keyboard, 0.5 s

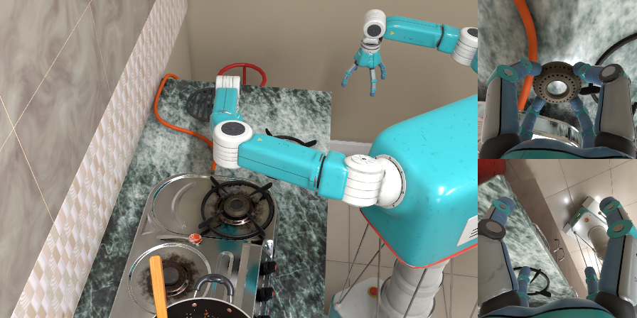R 404 1142 1431, 1 100 0, 25 0 -97, 126, tips 0 -70 123, 69 0 123, 0 70 123, -69 0 124. L -39 1211 1221, 0 100 1, 50 -1 87, 54, tips 0 34 123, 34 0 122, 0 -33 122, -33 0 122. Base. Camera 1299, -1 73 69, 100 1 0

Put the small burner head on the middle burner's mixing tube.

L> a2 r18 s7 q1 x15
